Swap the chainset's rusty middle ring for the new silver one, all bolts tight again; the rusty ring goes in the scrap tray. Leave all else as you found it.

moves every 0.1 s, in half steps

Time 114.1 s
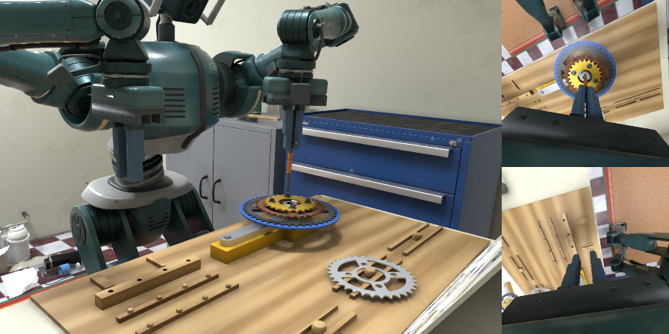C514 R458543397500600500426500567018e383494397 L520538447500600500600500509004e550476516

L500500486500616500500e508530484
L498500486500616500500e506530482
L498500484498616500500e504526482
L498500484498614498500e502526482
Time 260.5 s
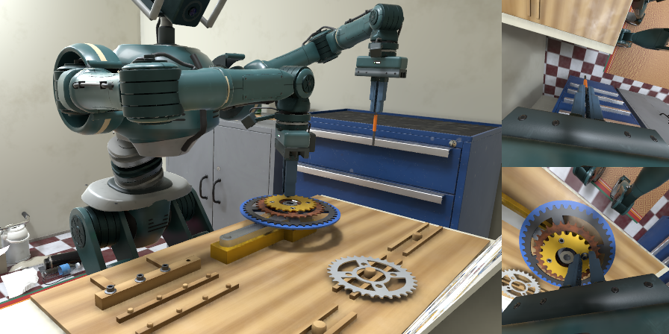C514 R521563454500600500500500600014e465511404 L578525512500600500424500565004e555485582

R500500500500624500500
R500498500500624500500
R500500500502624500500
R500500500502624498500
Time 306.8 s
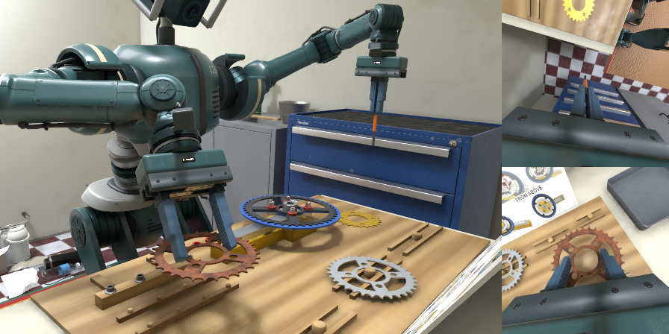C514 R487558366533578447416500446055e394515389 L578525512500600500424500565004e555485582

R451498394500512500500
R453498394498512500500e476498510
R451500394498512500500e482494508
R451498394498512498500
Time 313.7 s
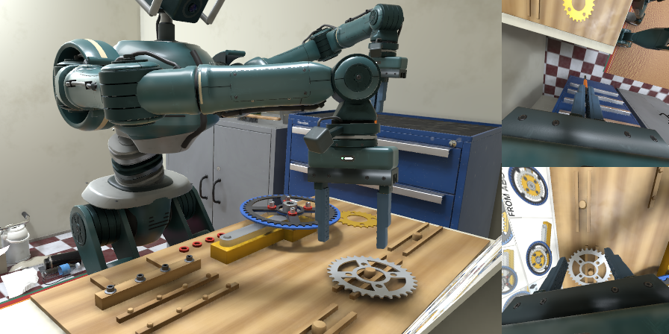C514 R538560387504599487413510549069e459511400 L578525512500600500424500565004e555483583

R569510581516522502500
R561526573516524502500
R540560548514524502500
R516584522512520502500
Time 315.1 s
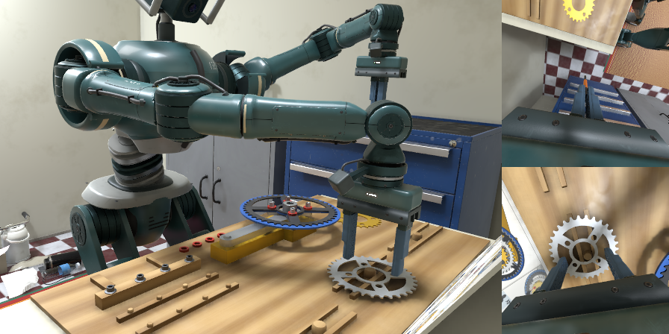C514 R549575400500600500425500566069e475519414 L578525512500600500424500565004e555483583

R500512494
R500512494500502500500
R500510496
R500510498
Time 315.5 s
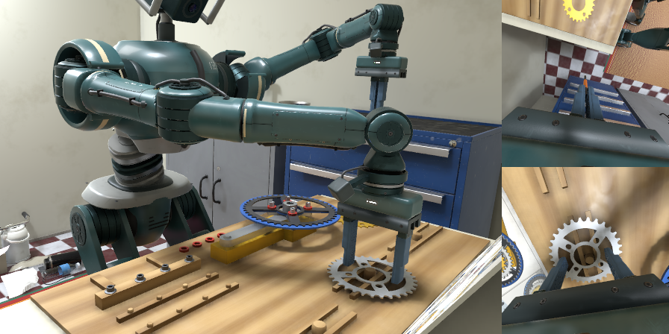C514 R549577399500600500426500567069e475520415 L578525512500600500424500565004e555483583

R500508500
R500508500
R500508500
hold
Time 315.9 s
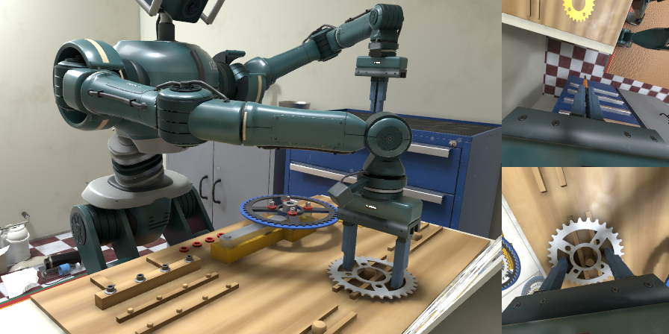C514 R549579399500600500426500567069e475521415 L578525512500600500424500565004e555483583

hold
hold
R500500500500500502460
R500500500500500502460
R500500500500500500460
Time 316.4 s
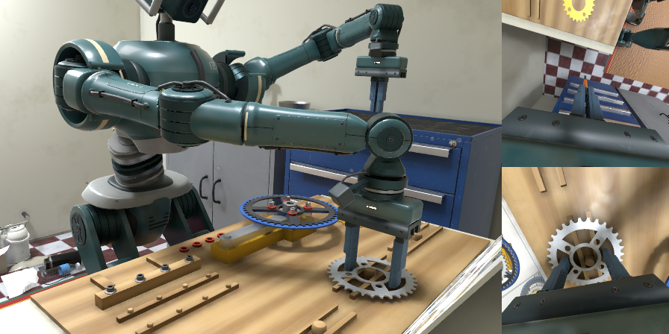C514 R549579399499600500426499567057e476521416 L578525512500600500424500565004e555483583

R500500498500500498460
R500500498500500500490
R500500500500500500490
R500496500500500500490
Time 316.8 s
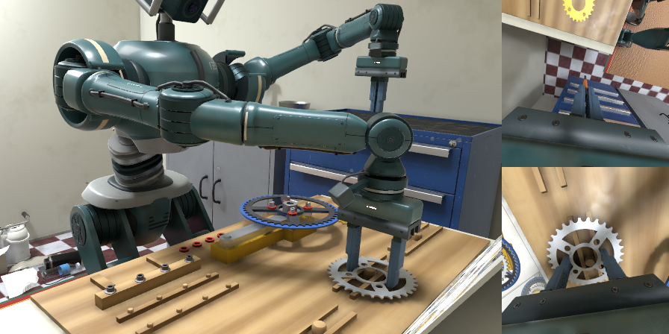C514 R549579399499600500426500567055e476521416 L578525512500600500424500565004e555483583

R500484500
R500464500500494500500
R498430502500468500500
R494410510500444500500
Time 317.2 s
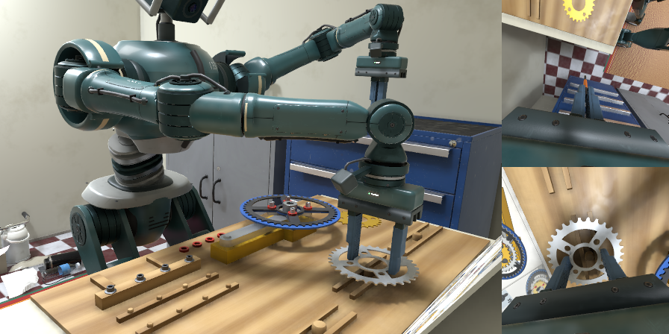C514 R548572399499600500420500560055e475517415 L578525512500600500424500565004e555483583

R480426536500432500500
R465458560500430500500
R453482578502430500500
R447492590502430502500
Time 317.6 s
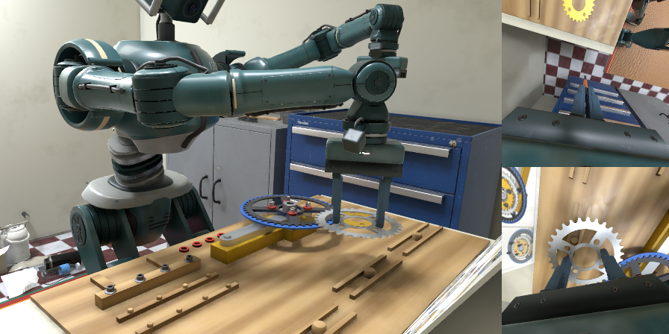C514 R542560409501600499401501514055e467513406 L578525512500600500424500565004e555483583

R445500595502432502500
R445502595500432502500
R443502595500432502500
R443502595502432502500
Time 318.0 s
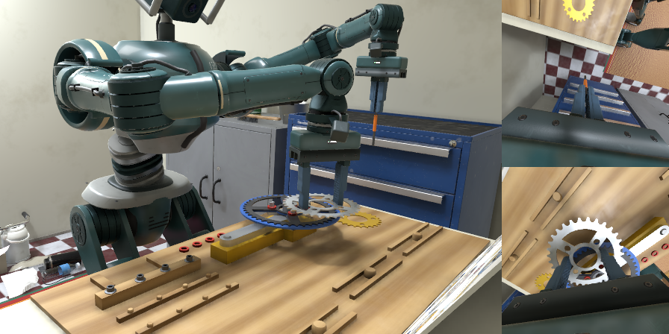C514 R531560429500600499406500465055e462514402 L578525512500600500424500565004e555483583

R447510592502430502500
R451520586502430500500
R467522558502450500500
R488514524
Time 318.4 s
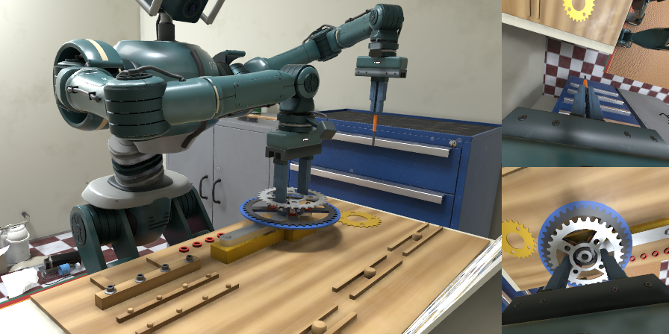C514 R521563445501600500432500427055e461517401 L578525512500600500424500565004e555483583

R498508504
hold
R500500500500500500500
hold
hold
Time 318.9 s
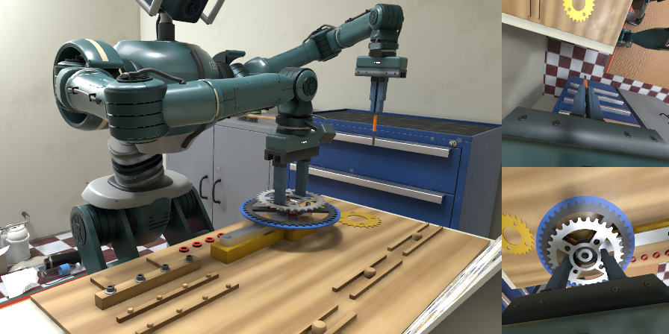C514 R521564445500600500433500426055e461517401 L578525512500600500424500565004e555483583

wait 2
R502504500
R504506498
R502508500
R500508502
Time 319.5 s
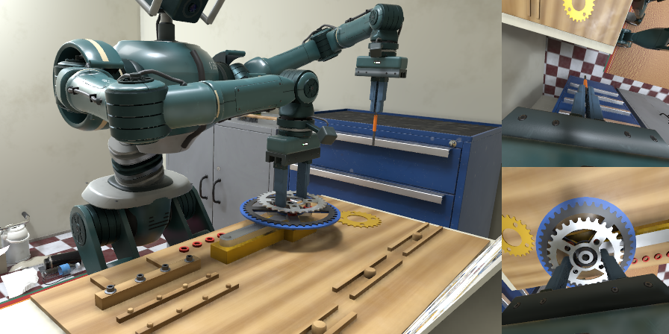C514 R521565445500600500433500426055e461518401 L578525512500600500424500565004e555483583

hold
R498502502
R496502504
hold
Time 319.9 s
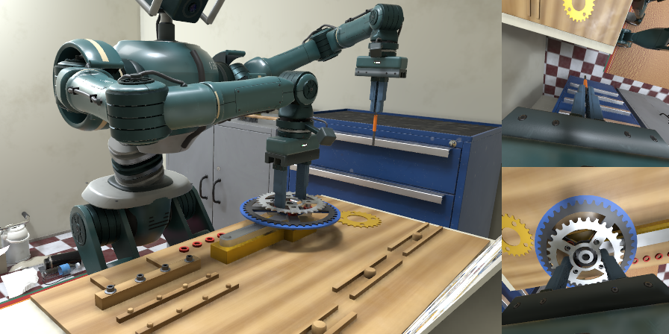C514 R521566446500600500433500426055e461518401 L578525512500600500424500565004e555483583

hold
R500502498
R502502498
hold
hold
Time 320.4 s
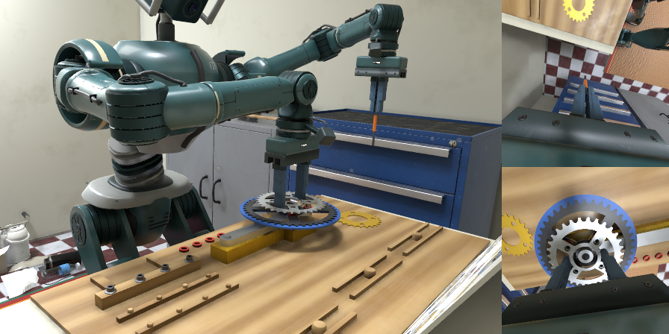C514 R521566446500600500433500426055e461518401 L578525512500600500424500565004e555483583

R500502498
hold
R500502496
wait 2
R500500500
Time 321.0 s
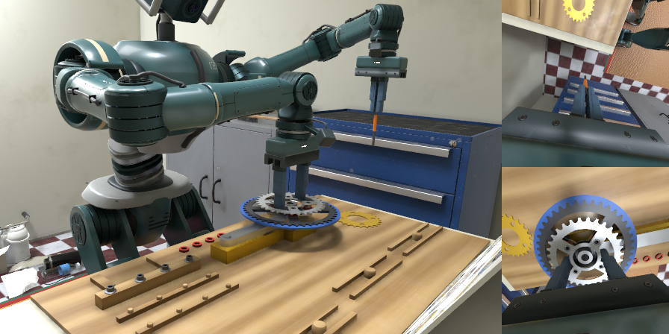C514 R521566446500600501433500426055e461518401 L578525512500600500424500565004e555483583

R500500502
hold
R502498502
R504498500
R502498500
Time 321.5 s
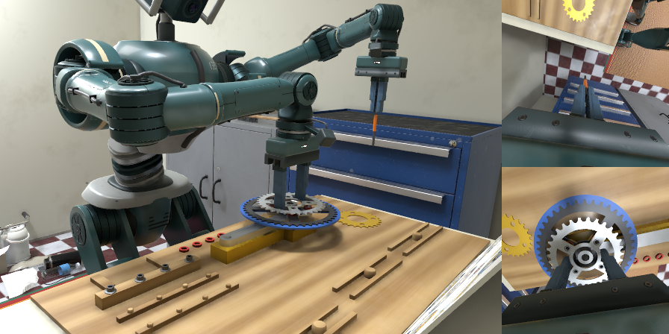C514 R521566446500600500433500426055e461518401 L578525512500600500424500565004e555483583

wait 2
R500500500
R500504500
R500508500
R500508500
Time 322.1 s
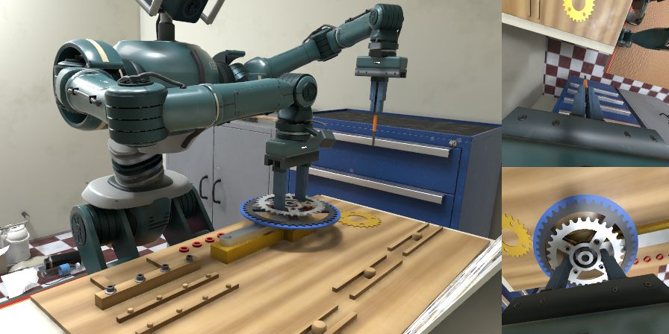C514 R521567446500600500433500426055e461519401 L578525512500600500424500565004e555483583

R500506500
hold
hold
hold
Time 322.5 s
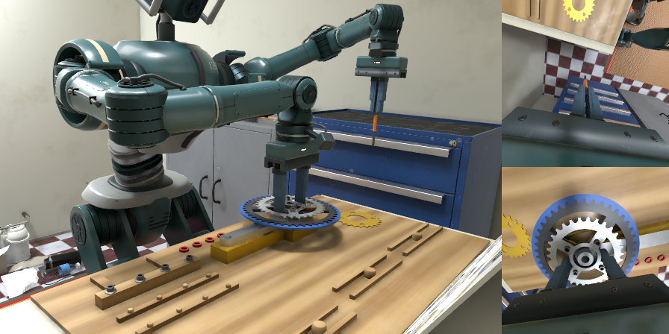C514 R521568446500600500433500426055e461519401 L578525512500600500424500565004e555483583

R500500500500500500514
hold
hold
hold
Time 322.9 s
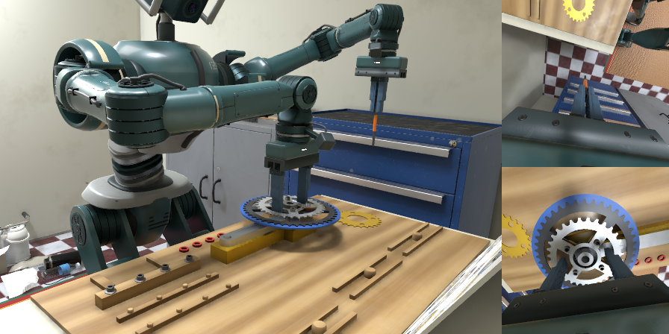C514 R521568446500600500433500426069e461519401 L578525512500600500424500565004e555483583

R500490500
R500472500
R500466500
hold
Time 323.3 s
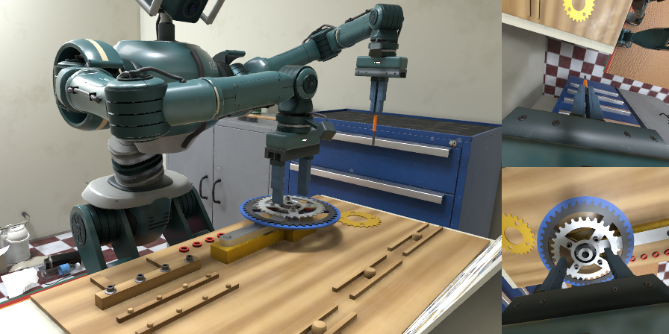C514 R521563446500600500433500426069e461517401 L578525512500600500424500565004e555483583

R500496500
hold
hold
R460494490500478500460
R422490477500458500460
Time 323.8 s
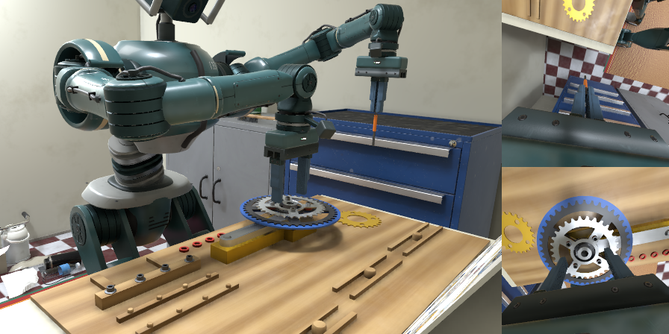C514 R518562445500600500437500422065e459517400 L578525512500600500424500565004e555483583

R398492467500448500462
R396500469500448500500
R398512471500446502500
R410528473500442502500
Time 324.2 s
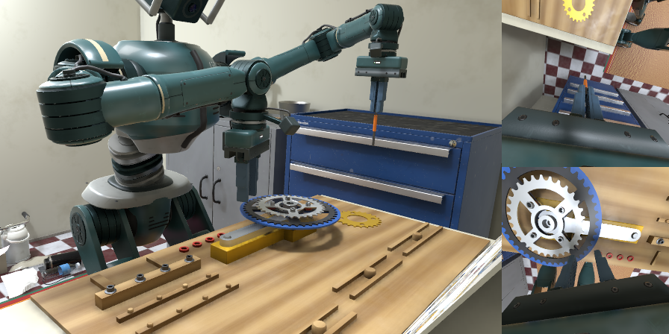C514 R497562439501600500470500405029e440517391 L578525512500600500424500565004e555483583

R442562481500442502500
R474588492500448502500
R494572498500468500500
R498536500
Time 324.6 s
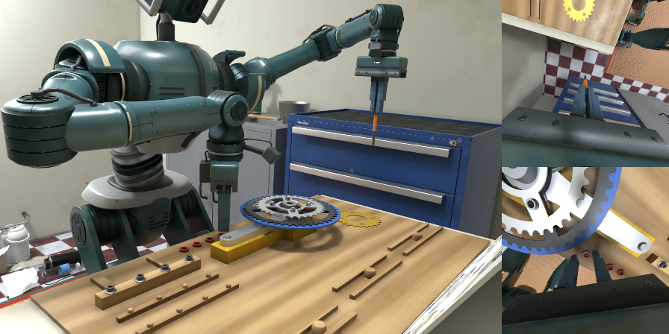C514 R490576436500600500504500400027e431525389 L578525512500600500424500565004e555483583

R500510500
hold
hold
hold
hold
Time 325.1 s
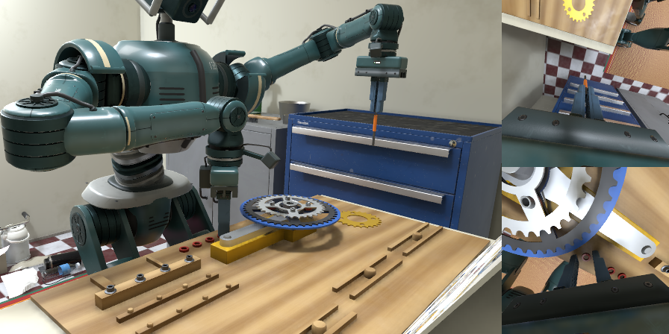C514 R490577436500600500505500400027e431525389 L578525512500600500424500565004e555483583

R500508500
R500514500
R500512500
hold
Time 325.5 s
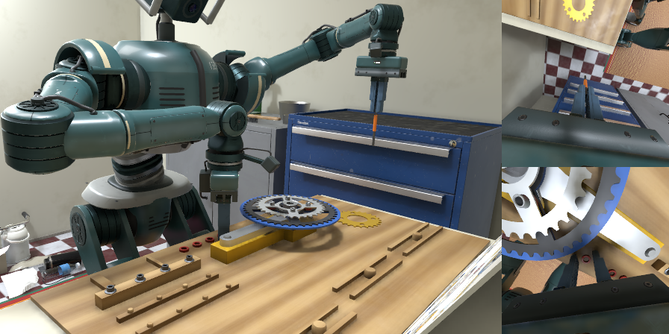C514 R490579436500600500505500400027e431526389 L578525512500600500424500565004e555483583

hold
hold
R500500500500500500473
hold
hold
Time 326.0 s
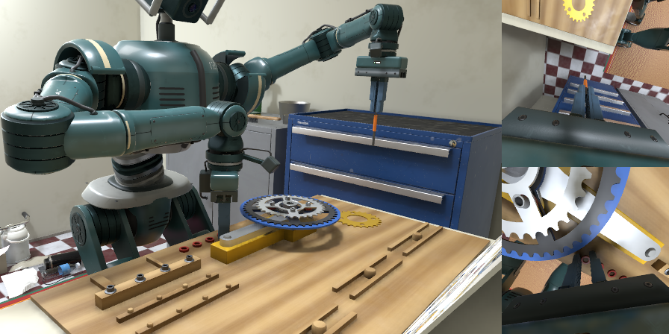C514 R490579436500600500505500400016e431526389 L578525512500600500424500565004e555483583

hold
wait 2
R500490500
R500472500
R500456500
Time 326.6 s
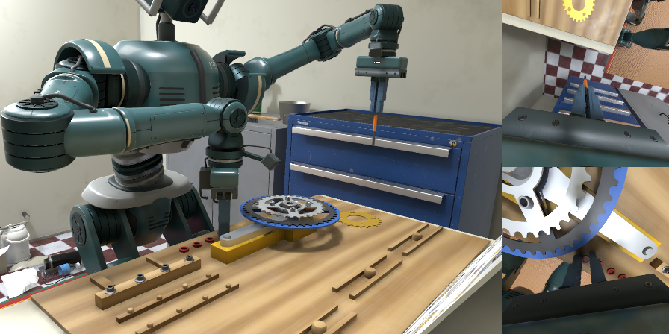C514 R490577436501600500505500400016e431525389 L578525512500600500424500565004e555483583

R500452500
R500452500
R500452500
R512454508500488502500
